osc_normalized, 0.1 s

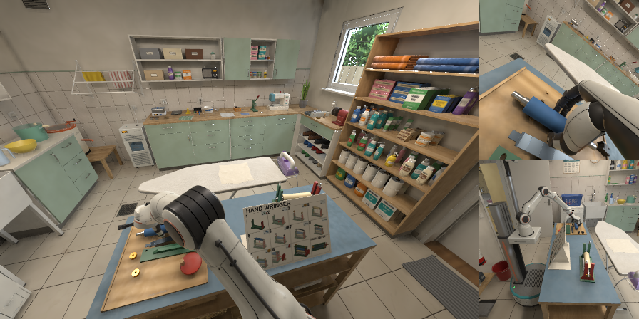R 644 429 39, 0 0 -100, 100 2 0, 48, tips 22 32 177, 34 100 178, 9 101 178, -14 57 94, -30 56 85. Base. Camera 30 140 816, 83 -18 -53, -21 -98 0

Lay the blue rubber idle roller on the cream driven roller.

[0.000, 0.000, 0.000, 0.000, 0.000, 0.000, 0.30, 0.000, 0.000, 0.000, 0.000, 0.000, 0.000, 0.000, 0.000, 0.000, 0.000, 0.000, 0.000, 0.000, 0.000, 0.000, 0.000, 0.000, 0.000]
